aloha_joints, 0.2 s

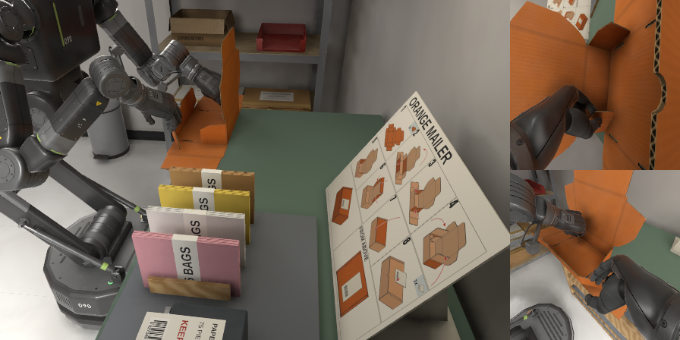R joints 13 30 -2 129 63 -93 21, 352 -156 918, -24 42 -88, 91 42 -5, 27, tips 15 25 124, 21 67 125, 5 67 125, -12 68 122, -27 68 109. L joints 29 15 -45 114 -5 -79 -4, 493 66 865, 46 37 -81, -72 68 -10, 0, tips 16 -40 122, 17 -51 123, 7 -45 62, -10 -43 56, -22 -41 51. Torso joints 292. Base. Camera 699 -1024 1370, -8 82 -56, 99 11 1
[0.498, 0.270, -0.786, 1.981, -0.083, -1.372, -0.072, 0.00, 0.016, -0.040, 0.122, 0.017, -0.051, 0.123, 0.007, -0.045, 0.062, -0.010, -0.043, 0.056, -0.022, -0.041, 0.051, 0.226, 0.523, -0.031, 2.250, 1.105, -1.624, 0.366, 0.28, 0.015, 0.025, 0.124, 0.021, 0.067, 0.125, 0.005, 0.067, 0.125, -0.012, 0.068, 0.122, -0.027, 0.068, 0.109, 0.292, 0.000, 0.000, 0.000]

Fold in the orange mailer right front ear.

[0.491, 0.273, -0.789, 1.966, -0.073, -1.363, -0.071, 0.00, 0.023, -0.064, 0.111, 0.024, -0.021, 0.101, 0.007, -0.045, 0.063, -0.011, -0.043, 0.055, -0.022, -0.041, 0.051, 0.041, 0.486, 0.139, 2.301, 1.160, -1.549, 0.449, 0.34, 0.015, 0.023, 0.124, 0.021, 0.070, 0.125, 0.004, 0.069, 0.125, -0.012, 0.070, 0.122, -0.027, 0.072, 0.109, 0.292, 0.000, 0.000, 0.000]
